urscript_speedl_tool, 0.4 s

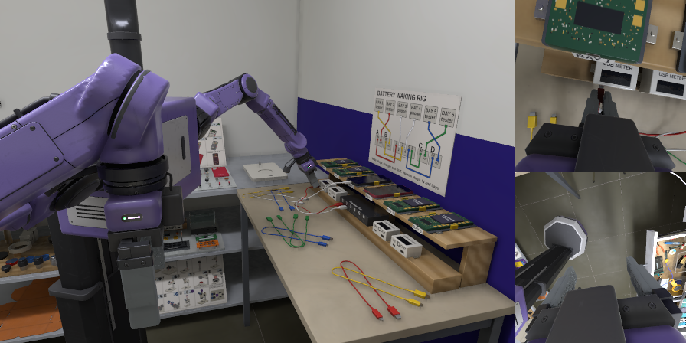R -129 241 332, 0 100 0, 21 0 -98, 94. L 246 487 1366, 44 89 10, 24 0 -97, 12. Base. Camera 556, 0 30 95, 100 1 0

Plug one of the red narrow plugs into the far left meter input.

speedl(in_tool([0.000, 0.000, 0.000, 0.00, 0.00, 0.00]), a=5) # right
rq_move(0) # right
speedl(in_tool([0.006, 0.000, 0.003, 0.00, 0.00, 0.00]), a=5) # left
rq_move(255) # left
set_base([0.000, 0.000, 0.002])
